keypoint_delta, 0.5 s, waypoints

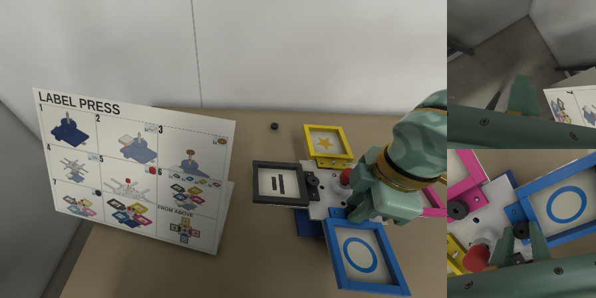R 252 368 167, 0 100 0, -29 0 -96, 23. L -503 304 168, -28 90 32, 75 -1 66, 0. Base. Head 4 49. Camera 492, 0 76 65, 100 0 0

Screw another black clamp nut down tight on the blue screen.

R500499500499501475500500526 L500500500504500504497500498
